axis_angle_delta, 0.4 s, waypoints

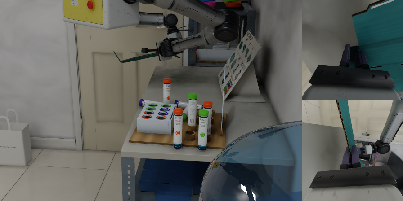R 400 35 1047, 50 81 -31, 4 34 94, 2. L 616 100 1003, 2 -37 -93, -92 -37 13, 17. Base. Camera -1097 -1389 1528, 67 66 -34, 70 -71 0

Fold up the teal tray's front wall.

right position: -0.5 -0.5 0.0; rotation: 0.07 0.87 -0.48 0.8; gripper: 0.0
left position: 0.4 0.5 0.0; rotation: 0.07 -0.34 -0.94 6.2; gripper: 1.3
base: 0.0 0.0 0.0
